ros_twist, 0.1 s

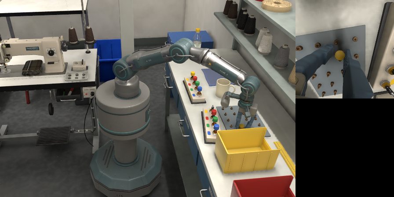R 672 -309 24, -5 1 -100, -97 24 5, 32. Camera 357 -1580 1025, -10 82 -56, 99 12 0

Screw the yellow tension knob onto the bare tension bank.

twist: {linear: {x: 0.000, y: 0.000, z: 0.000}, angular: {x: 0.00, y: 0.00, z: 0.00}}
gripper: {position: 0.032}
